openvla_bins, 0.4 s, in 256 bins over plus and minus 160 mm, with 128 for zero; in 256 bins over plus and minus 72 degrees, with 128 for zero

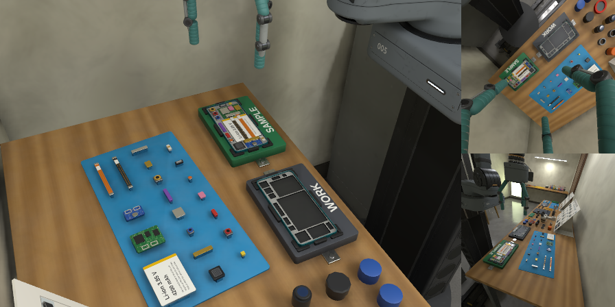R 13 -175 750, 0 74 67, 42 61 -67, 128. Base. Camera 648, 0 -74 -67

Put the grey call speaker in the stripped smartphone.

79 151 107 128 125 125 255 128 128 128
